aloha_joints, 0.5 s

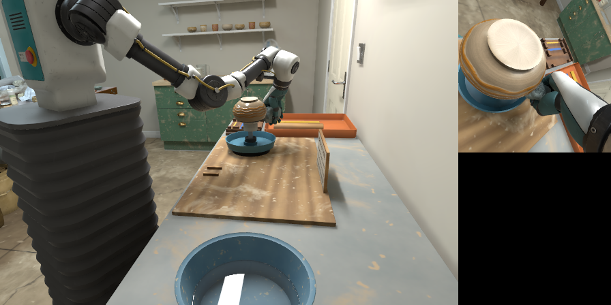R joints 41 23 69 42 -100 -66, 544 -368 117, -6 -21 -98, 45 87 -21, 0, tips 16 47 120, 23 59 125, 4 56 124, -12 53 121, -27 55 109. Torso joints 449. Base. Camera -405 -890 412, 73 58 -36, 60 -80 -5
[0.715, 0.403, 1.209, 0.724, -1.750, -1.150, 0.00, 0.016, 0.047, 0.120, 0.023, 0.059, 0.125, 0.004, 0.056, 0.124, -0.012, 0.053, 0.121, -0.027, 0.055, 0.109, 0.449, 0.000, 0.000, 0.000]

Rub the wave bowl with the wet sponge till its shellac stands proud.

[0.745, 0.307, 1.295, 0.667, -1.796, -1.314, 0.00, 0.018, 0.066, 0.111, 0.020, 0.041, 0.118, 0.004, 0.051, 0.121, -0.012, 0.052, 0.121, -0.027, 0.055, 0.109, 0.449, 0.000, 0.000, 0.001]
